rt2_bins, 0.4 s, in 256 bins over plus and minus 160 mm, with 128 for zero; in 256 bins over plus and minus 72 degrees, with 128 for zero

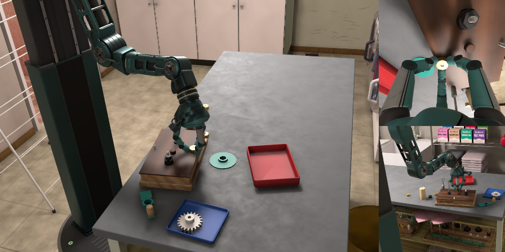R 510 30 66, -1 0 -100, -95 32 0, 19, tips 0 -18 152, 17 10 152, -15 8 151. Base. Camera 1213 -666 747, -61 59 -52, 73 68 -7

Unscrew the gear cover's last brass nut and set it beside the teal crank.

0 128 128 128 128 128 144 247 128 127 128 128 128 128 128 128 128 128 128 128
